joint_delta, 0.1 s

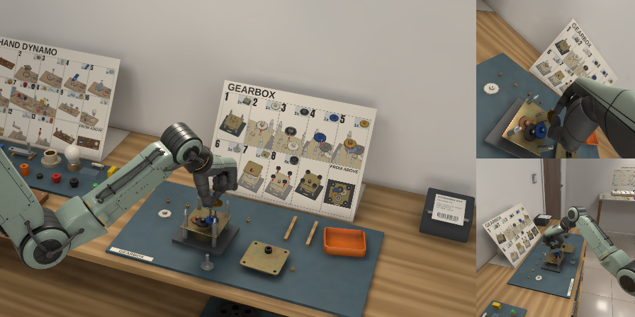R joints 44 15 105 13 -81 -32, 530 -366 977, 0 -17 -98, 97 -22 4, 0, tips 22 44 128, 25 68 131, 8 54 76, -13 52 67. Torso joints 736. Camera -777 -712 1944, 83 19 -53, 25 -97 4

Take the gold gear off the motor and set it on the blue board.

R480479534470495544500t501505497i501495497m500499500r500500500
